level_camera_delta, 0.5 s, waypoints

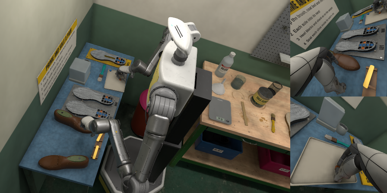R 156 1433 1301, 0 100 0, -87 0 49, 0, tips 18 40 123, 19 63 124, 7 47 80, -10 44 71. L -17 1335 776, 0 100 -1, 63 -1 -77, 45, tips 12 -9 132, 16 -93 134, 7 -47 80, -11 -43 71. Base. Camera 1439, 18 76 62, 97 -24 0

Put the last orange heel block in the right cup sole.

R490475475t501505498i501496498m500500494r500500495 L500500499501501500500t500500500i500500500m500500499r500500500 B501500500
